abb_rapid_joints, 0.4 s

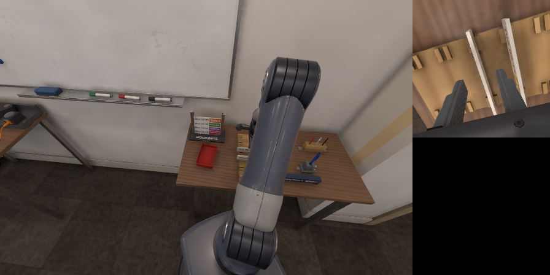R joints 36 44 94 0 42 -100, 415 -254 93, 0 0 -100, 90 -43 0, 40. Torso joints 489. Base. Camera 15 127 772, 62 -22 -75, -33 -94 0
MoveAbsJ [35.7,44.3,93.5,0.1,42.1,-100.5], vmax, fine, tool0;
g_MoveTo 40.0;
Set_torso [489.0];
Set_base [0.0,0.0,0.0];

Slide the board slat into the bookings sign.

MoveAbsJ [36.0,47.2,93.7,0.2,39.0,-100.9], vmax, fine, tool0;
Set_base [0.0,-0.1,0.0];
